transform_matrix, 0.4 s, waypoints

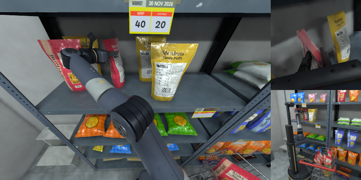R 528 426 1468, 92 -37 -10, -37 -93 0, 27. Base. Head 13 38. Camera 25 176 1615, 77 18 -61, 23 -97 0
matrix: 0.090 -0.371 0.924 0.528 -0.034 -0.929 -0.369 0.426 0.995 0.002 -0.096 1.468; gripper: 0.027
base: 0.000 0.000 0.000
head: 0.235 0.657

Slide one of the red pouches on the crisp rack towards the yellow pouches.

matrix: 0.094 -0.371 0.924 0.530 -0.038 -0.929 -0.369 0.429 0.995 0.000 -0.101 1.469; gripper: 0.009
head: 0.232 0.657
